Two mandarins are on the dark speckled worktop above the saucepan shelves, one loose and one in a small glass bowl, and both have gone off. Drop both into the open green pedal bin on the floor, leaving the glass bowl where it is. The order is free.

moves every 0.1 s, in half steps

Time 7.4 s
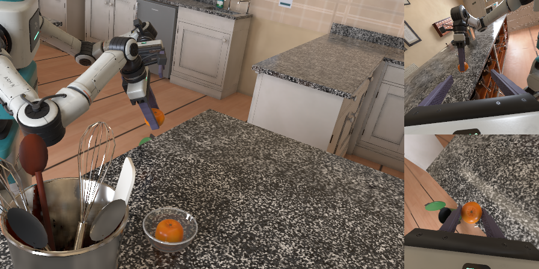C526 R479626524535587536510534407058e426597438 L464609561508536407404527502116e394618642

R464490557511498507500 L549546424495506489500
R475494541506500503500 L534540417497502492497
R487496524 L520532417498500496500
L511528422500500498497
L506522435
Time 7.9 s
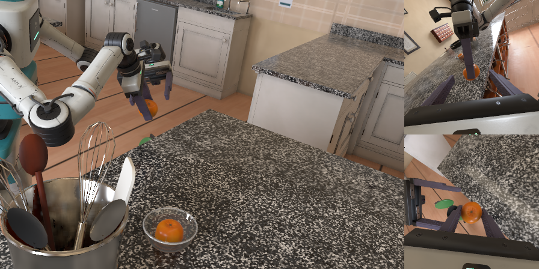C526 R474624534532586540509540409058e430599442 L472619540506532406406533506107e400620627

R500500498 L506518445500498500497
L503516457
L502512468500498500497
L502506482
L501502494500500500497
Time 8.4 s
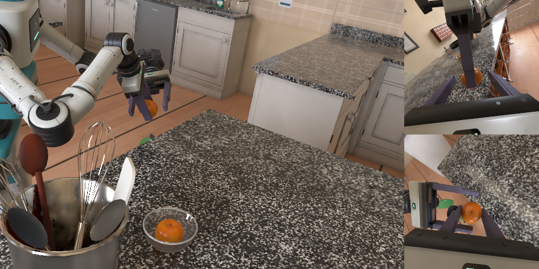C526 R473624533532586541509540409058e429599442 L473623529507532406406533505101e401621621

L500500500
L500498500500500500497
hold
L500500500500500500497
hold
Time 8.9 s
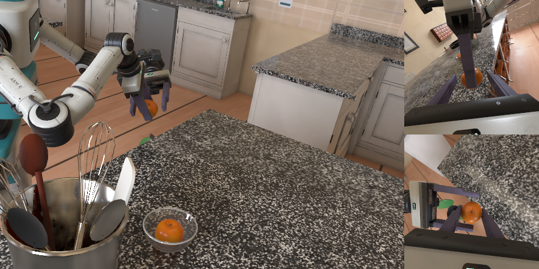C526 R474624533532586541509540409058e429599442 L473623529507532406406533505092e402621621

L500500500500500500497
hold
L500500500500500500497
hold
L500500500500500500497
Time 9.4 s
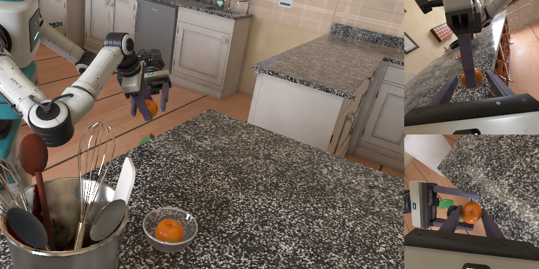C526 R474624533532586541509540409058e429599442 L473623529506532406406533505086e402621621

hold
L500500500500500500497
hold
L498500500500500500497
hold
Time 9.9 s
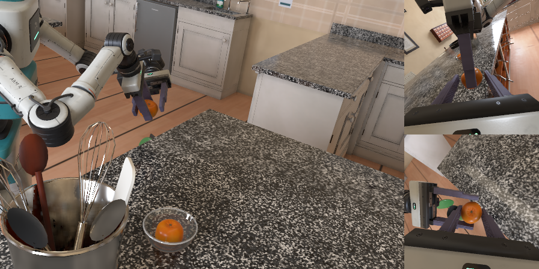C526 R474624533532586541509540409058e429599442 L473623529506532406406533505077e402621621

L500500500500500500497
hold
L500500500500500500497
hold
L500500500500500500497
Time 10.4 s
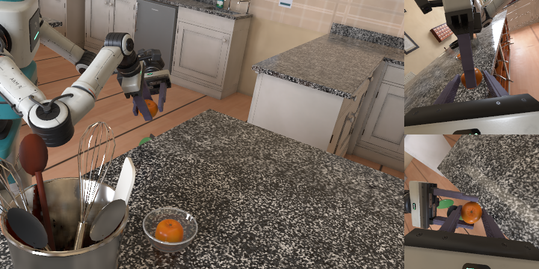C526 R474624533532586541509540409058e429599442 L473623529507532406406533505071e402621621

hold
L500500500500500500497
hold
L500500500500500500497
hold
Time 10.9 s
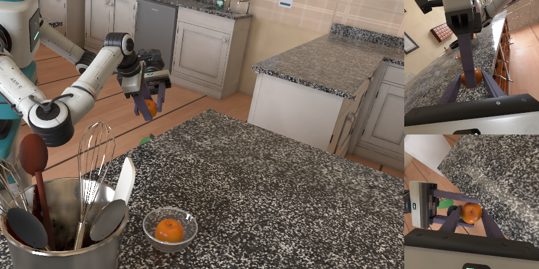C526 R473624533532586541509540409058e429599442 L473623529507532406406533505062e402621621

L500500500500500500497
hold
L500500500500500500497
hold
L500500500500500500497
hold
L500500500500500500497
R500500500500500500524
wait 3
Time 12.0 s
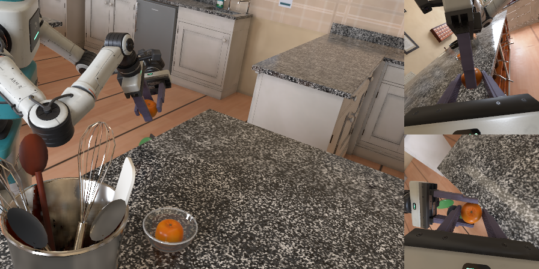C526 R474624533532586541509540409075e429599442 L473623529507532406406533505061e402621621

L500498500500500500497
L500498500500500500497
R498496498 L500498500500500500497
R488474487
R483448474 L500502504500498500497
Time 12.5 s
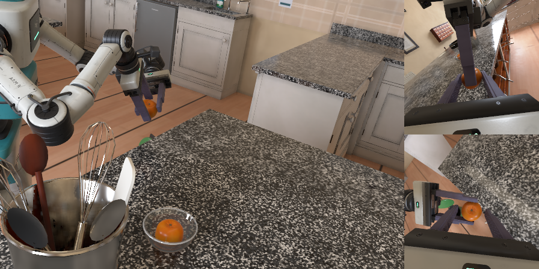C526 R472620532532585541509540409082e429598441 L473623529507533406406533505060e402621621

R482434454500506498500 L502516518500492502500
R490434437498512498500 L504532536501486506500e472526519
R506452417494516499500 L500548554501478510500e458536535
R522470401492520499500 L496558567504472514500e441542547
R530480394492522499500 L489566578504468516500
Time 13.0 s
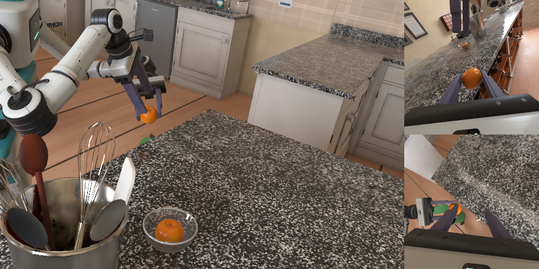C526 R473607510539586532497536407082e423589431 L473634542522536409404525487060e392629629

R534484393492522499500 L486566582504468516500
R534488393490522499500 L484570585504468516500
R532490393490522499500 L484570585502466516500
R531492392490524499500 L482570583502466516500
R531494392488524499500 L480570583504466516500
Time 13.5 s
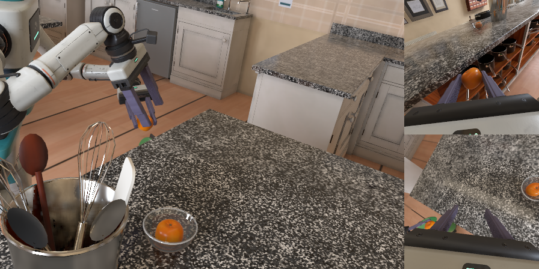C526 R482604481544588516477529407082e411584421 L468653565543543421410512457060e371636643

R531500392488526499500 L480572585504466516500
R529508390486528502497 L480574585504466516500
R525518390486530502500 L480576585504466516500e432508518
R525526392486532504500 L480578585504466516500e437508512
R524534394485534506500 L480578585504468516500
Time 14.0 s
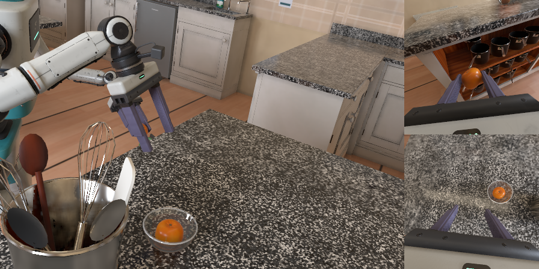C526 R489608451543590494452517414079e405581417 L463674589559553439428502431060e352639650

R522542399485534508500 L480578585504468516500
R523550403487532508497 L478580585504466516500
R523554409487530510500 L478580585504466516500
R521554421489526509497 L478580585504466516500
R519552437491522507500 L478578585504466516500
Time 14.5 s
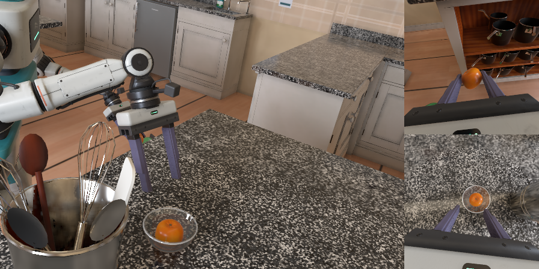C526 R495622427530592473429503429073e407584419 L457696612566564461453495412060e340639651

R515546456495514505497e511506507 L474576582504466516500
R511538475496506502500 L474574582504464516500
R507520489498502500497 L472574582504464516500
R502508498 L471572580504466516500
R500500500500500500497 L471570580506466517500
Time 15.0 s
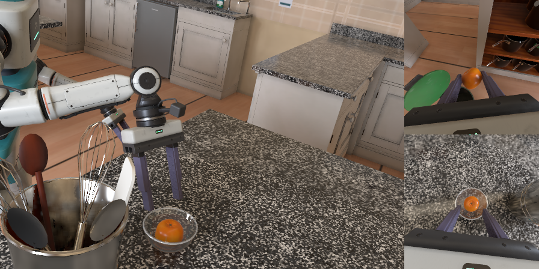C526 R497629422527591470426500433064e409585420 L450716634564575485485493401060e334642646

R500500500 L469570578506466517500
L467574578504466516500
L467578576504466516500
L468582572504468516500
L472586566506470513500
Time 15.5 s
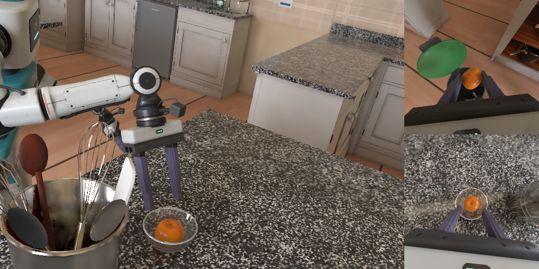C526 R497629422527592470426500433064e409585420 L441737655554584506516497401060e338647638

L478586551505476511500
L484578534503482508500
L492564519500490504500
L495548509502496502522
L498526504
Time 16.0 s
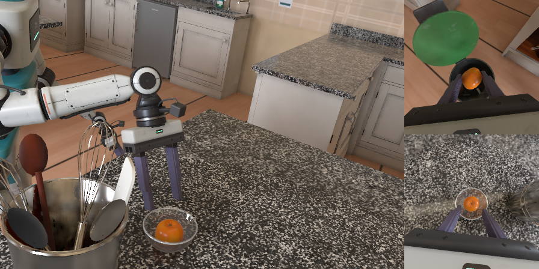C526 R497629422527592470426500433064e409585420 L438755662548586514528500404060e350648633

L500508502500500502500
hold
hold
hold
hold
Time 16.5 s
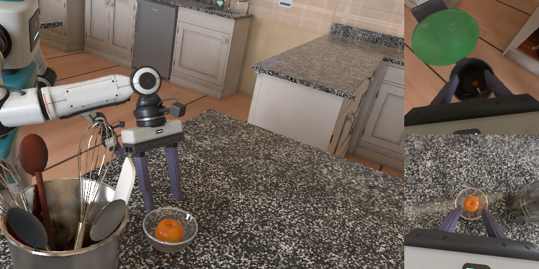C526 R497629422527592470426500433064e409585420 L438755662548587514527500404082e352648633

hold
hold
hold
hold
hold
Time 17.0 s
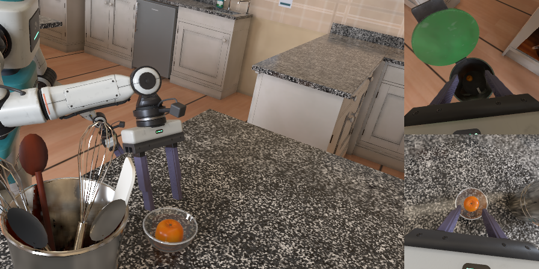C526 R497629422527592470426500433064e409585420 L438755662548587514527500404082e352648633

hold
hold
hold
hold
hold
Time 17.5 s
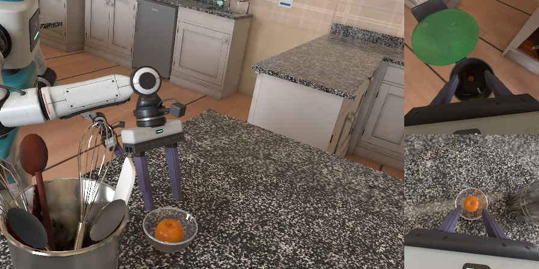C526 R497629422527592470426500433064e409585420 L438755662548587514527500404082e352648633

hold
R511506491 L500478500
R520514480 L500452500
R521528477 L502430502
R520538480 L504418502
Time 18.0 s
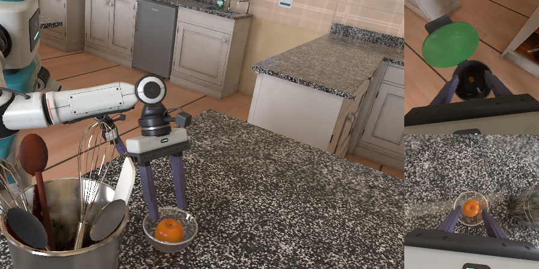C526 R500632418527592470426500433064e411587421 L438746662548587514527500404082e344648634

R514544486 L506414501
R509544491 L508414503
R505540493 L510418503e479492513
R503534496 L510428503
R502526498 L510442503
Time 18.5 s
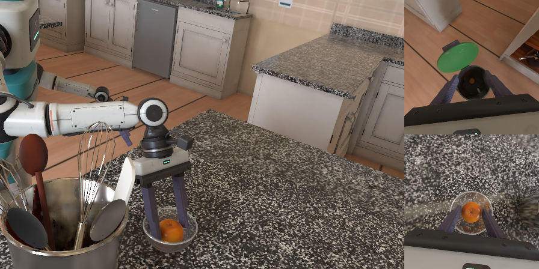C526 R502643416527592470426500433064e411589422 L440724663548587514528500404082e337646638

R500520500 L510458503
R500510500 L506476501
hold
hold
R500506500498500500497
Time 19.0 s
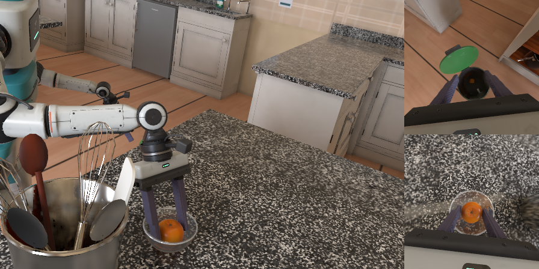C526 R503645416528591470426501433064e410590422 L441718663548587514528500404082e336645640

hold
R500504498500500502500
R500504498500500502497
hold
R500502500500500500497
R500502500500500500497
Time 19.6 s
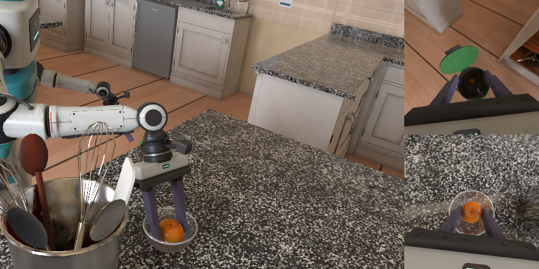C526 R503646415527591470426500433059e411590422 L441718663548587514528500404082e336645640

R500500500500500500497
R500498500500500500497
R500486500500500500497
R500468502
R499448506500500500497
R497436510
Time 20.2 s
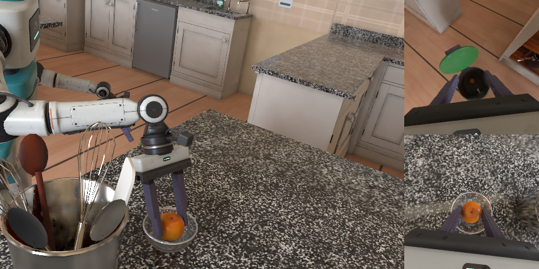C526 R502640416527591470426500433058e411588422 L441718663548587514528500404082e336645640

R495430523
R490432535
R489450544
R489470544500500500497
R493486527
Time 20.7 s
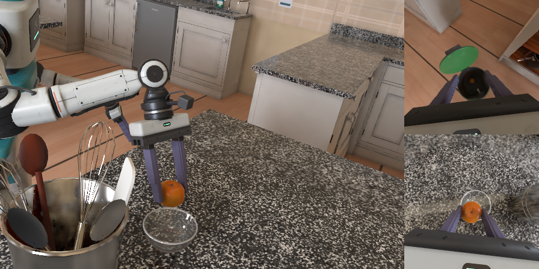C526 R500625425528591470426500433058e413586423 L441718663548587514528500404082e336645640

R497496508
hold
hold
R500500532504494502500 L501488494500506498500
R498500565508486501500 L505474487499512494500
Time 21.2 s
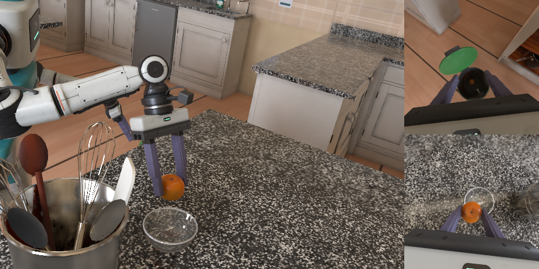C526 R500624431528592473428501431058e414586424 L441716662549586512525500403082e336645641

R493500592510478501500 L506464483497516492500
R491502606510474503500 L506454479497520492500
R489504612513472505500 L507446475497524490500
R487502612514472502500 L509442471495528489500
R485502613514472502500 L509436471495528489500
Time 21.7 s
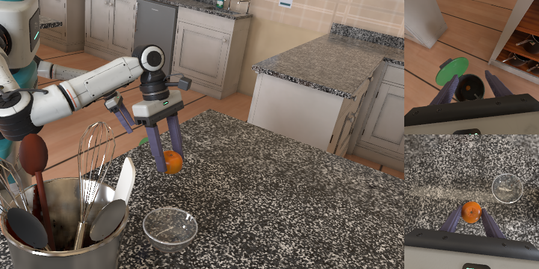C526 R497625457531594488445508417058e418589427 L443704656557582500506496400082e330640648

R484502615515472504500 L506436469497528488500
R481502613515472504500 L506436467497528488500
R477502612515472504500 L506434467495528489500
R475502612517472504500 L504432467495528489500
R473504612517472504500 L504430465497528488504
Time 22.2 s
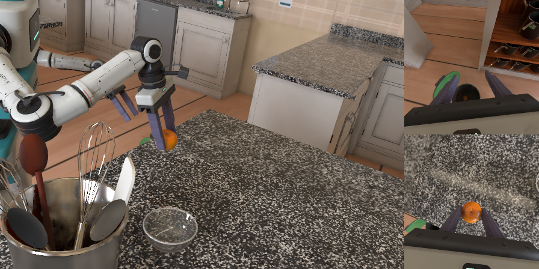C526 R492626488528596509468518407058e424593434 L445686648563575481479493402082e327632657

R469506610515472504500 L506430463496528486500e498480520
R467508609515472506500 L506430463494528487500e502484516
R465508609515472506500 L504430463495528489500
R462510607515472506500 L505428461497528488500
R460512605515472506500 L505432459495528489500
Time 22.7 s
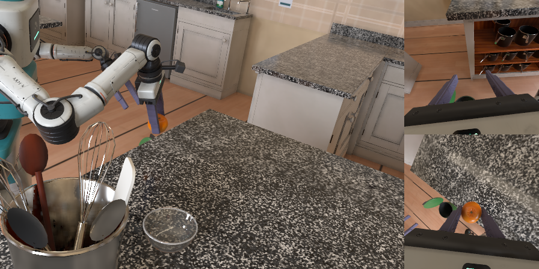C526 R482628520517594530494531405058e431598445 L446665636564566460452494413086e328627662

R460516605515472506500 L505432457494528487500
R460520605515472506500 L505436457494528487500
R462524603513472507500 L507440455497528488500
R464528601511472505500 L508446451497526488500
R466534601511472505500 L508454451494526487500
